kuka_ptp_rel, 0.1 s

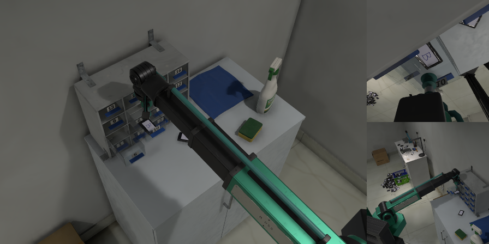R joints 42 98 132 136 0 -98 23, 602 -494 236, 0 0 -100, -91 -42 0, 40. Torso joints 701. Camera 387 271 1187, 7 -61 -79, -99 -12 0

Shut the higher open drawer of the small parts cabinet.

PTP_REL {A1 0.00, A2 0.29, A3 -4.9, A4 -4.9, A5 0.09, A6 1.14, A7 0.02}
